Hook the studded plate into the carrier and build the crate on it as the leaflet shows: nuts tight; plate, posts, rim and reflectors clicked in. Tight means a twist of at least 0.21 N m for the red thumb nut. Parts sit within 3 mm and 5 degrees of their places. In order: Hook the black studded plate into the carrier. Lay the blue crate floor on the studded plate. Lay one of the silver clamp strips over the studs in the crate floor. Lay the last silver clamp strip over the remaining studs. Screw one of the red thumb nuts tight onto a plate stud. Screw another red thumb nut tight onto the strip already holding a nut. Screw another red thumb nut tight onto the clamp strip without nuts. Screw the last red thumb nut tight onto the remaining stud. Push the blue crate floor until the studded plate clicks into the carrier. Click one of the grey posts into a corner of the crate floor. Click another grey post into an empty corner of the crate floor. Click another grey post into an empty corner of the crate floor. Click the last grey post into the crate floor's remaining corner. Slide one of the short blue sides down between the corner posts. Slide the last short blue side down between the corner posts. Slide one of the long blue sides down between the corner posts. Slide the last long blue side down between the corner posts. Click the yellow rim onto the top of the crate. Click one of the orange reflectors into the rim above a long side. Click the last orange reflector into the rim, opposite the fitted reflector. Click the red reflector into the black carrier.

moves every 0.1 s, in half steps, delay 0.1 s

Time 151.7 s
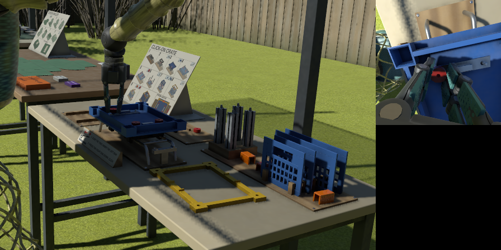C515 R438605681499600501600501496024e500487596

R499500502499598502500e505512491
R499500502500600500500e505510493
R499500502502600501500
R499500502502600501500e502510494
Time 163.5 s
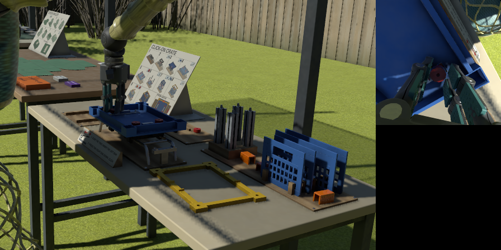C515 R438605682499600501403499524030e497481599

R500500500500400500500
R500502500500408500500e496494505
R499500502500444500500
hold
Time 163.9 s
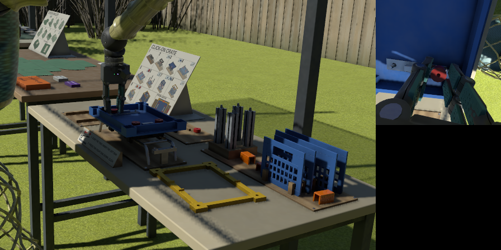C515 R438605682499600501410499456030e497480600

R500500500500498500500
hold
R498500499500506500489
R500500500500542500500e504508495
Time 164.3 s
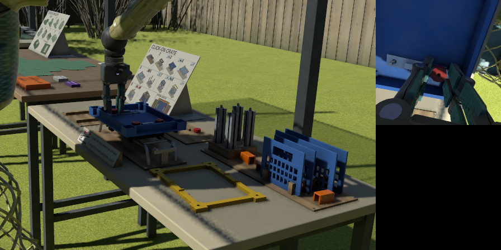C515 R438605682499600501411499454030e497480600

R500500500500580500500
R500498500500596500500e500506500
R500498500500600500500e501508498
R500498500500600500494e504508495
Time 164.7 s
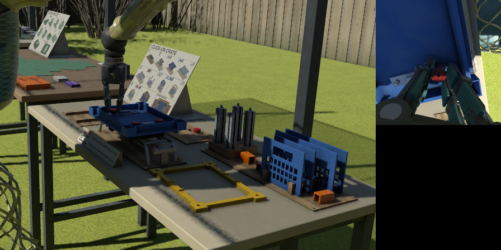C515 R438605682499600501401499511023e497481599

R500498500500600500500
R500498500500600500500e500504500
R499498502500598500500e505510493
R497498501500598500500
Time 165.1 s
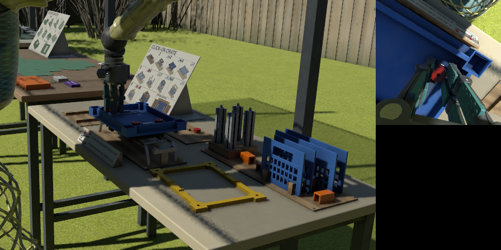C515 R438605682499600500435499576023e498482599

R497498501500600500500e503504497
R497498501502600501500
R497500501502600501500e501506496
R499500502500600500500e505508493
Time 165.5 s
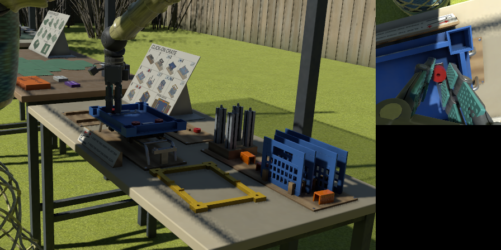C515 R438605682499600500505500600023e498483598

R499500502499600502500
R499500502501600503500e501508496
R497500501502598501500e505512491
R497500501500598500500
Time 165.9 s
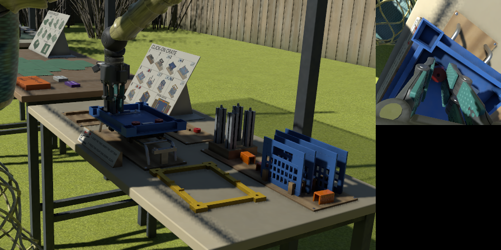C515 R438605681499600500572501569023e498484598

R497500501500600500500e504508495
R497500501502600501500
R499500502501600503500e502510494
R499500502499600502500e505512493
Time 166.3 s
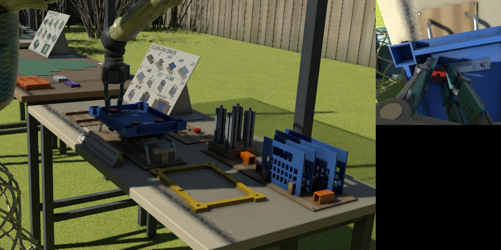C515 R438605681499600501600501501023e499486597

R497500501500600500500e504514495
R497500501502600501500
R497500501502600501500e505510493
R497500501502598501500
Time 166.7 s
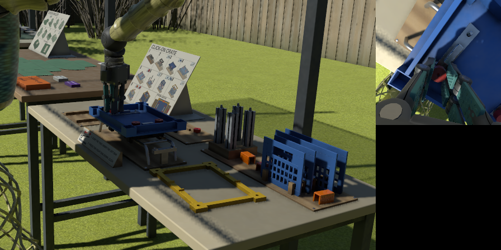C515 R438605681499600501573501432023e500487596

R497500501501598503500e505512491
R497500501501598503500e503516492
R497500501502600501500e506516489
R497500501502600501500
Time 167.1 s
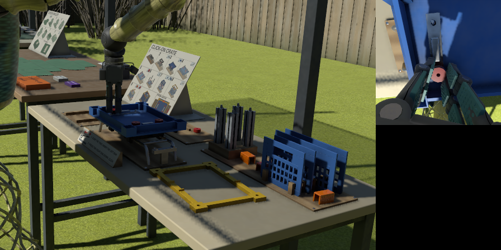C515 R438605681499600501507501400023e500489595

R497500501502600501500e505512493
R497500501502586501500
R497500501501548503500
R497500501499516502500
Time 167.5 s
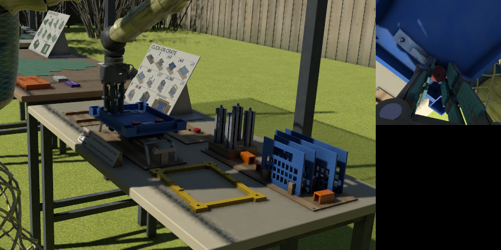C515 R438605681499600501444500417023e501492594

hold
hold
R500500500500500500500
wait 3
R499500502500500500510
